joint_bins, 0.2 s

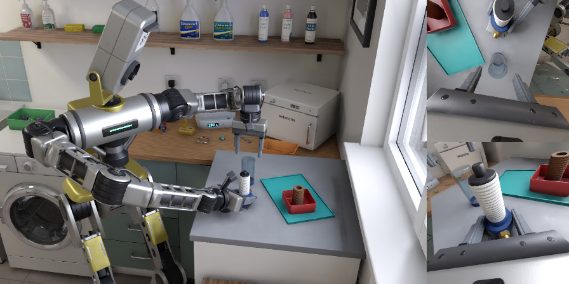R joints 82 -14 -116 68 4 18 -100, 342 310 22, -20 90 -39, 98 22 0, 58. L joints -27 75 51 131 94 -115 158, 263 392 129, 0 0 -100, -81 -59 0, 68. Torso joints 348. Base. Camera 1247 -472 851, -72 52 -46, 59 81 0

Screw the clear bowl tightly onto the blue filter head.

128 128 128 128 128 128 128 104 125 127 130 129 127 129 127 157 128 128 128 128
